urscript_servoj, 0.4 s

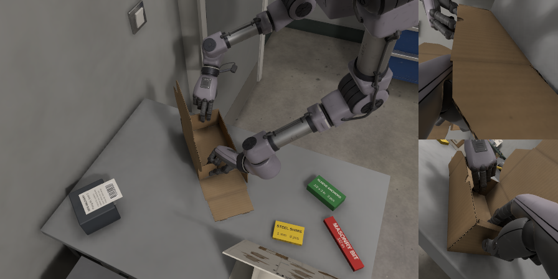R joints -18 7 91 62 -58 -93, 291 -169 51, 17 19 -97, 38 90 24, 10, tips 15 52 122, 23 70 125, 5 84 125, -12 43 56, -28 40 51. L joints -19 -11 80 66 -36 -150, 325 55 22, 69 0 -72, -12 99 -12, 0, tips 9 -39 124, 21 -50 125, 5 -50 124, -12 -43 55, -28 -41 51. Torso joints 777. Base. Camera 424 706 1012, -9 -62 -78, -98 21 -5
servoj([-0.3217, 0.1257, 1.5859, 1.0769, -1.0040, -1.6230]) # right
rq_move(229) # right
set_thumb([0.015, 0.052, 0.122]) # right
set_index([0.023, 0.070, 0.125]) # right
set_middle([0.005, 0.084, 0.125]) # right
set_ring([-0.012, 0.043, 0.056]) # right
set_little([-0.028, 0.040, 0.051]) # right
servoj([-0.3287, -0.1847, 1.3919, 1.1452, -0.6228, -2.6236]) # left
rq_move(255) # left
set_thumb([0.009, -0.039, 0.124]) # left
set_index([0.021, -0.050, 0.125]) # left
set_middle([0.005, -0.050, 0.124]) # left
set_ring([-0.012, -0.043, 0.055]) # left
set_little([-0.028, -0.041, 0.051]) # left
set_torso([0.777])
set_base([0.000, 0.000, 0.0000])

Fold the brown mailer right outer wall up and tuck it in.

servoj([-0.3119, 0.1252, 1.5729, 1.0846, -1.0123, -1.7047]) # right
rq_move(254) # right
set_thumb([0.017, 0.060, 0.118]) # right
set_index([0.022, 0.062, 0.123]) # right
set_middle([0.005, 0.083, 0.125]) # right
set_ring([-0.012, 0.042, 0.056]) # right
set_little([-0.027, 0.039, 0.051]) # right
servoj([-0.3122, -0.1750, 1.3388, 1.1711, -0.6237, -2.6423]) # left
rq_move(254) # left
set_thumb([0.021, -0.076, 0.104]) # left
set_index([0.019, -0.033, 0.116]) # left
set_middle([0.005, -0.035, 0.114]) # left
set_ring([-0.012, -0.043, 0.056]) # left
set_little([-0.028, -0.041, 0.050]) # left
set_torso([0.775])
set_base([0.000, 0.000, 0.0001])
